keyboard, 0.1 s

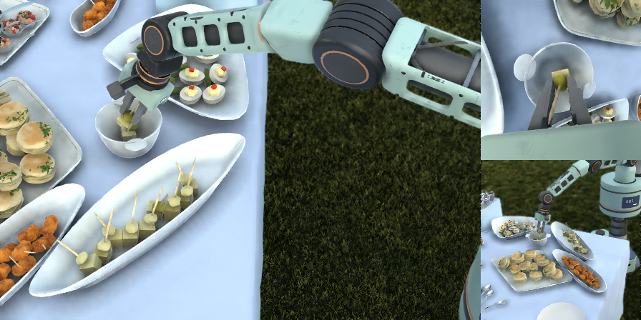R -190 1031 1129, -39 92 9, -74 -37 56, 19. Camera 1866, 2 71 70, 100 -2 0

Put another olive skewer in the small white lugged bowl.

> a1 f4 s1 k2 e2 j1 x1
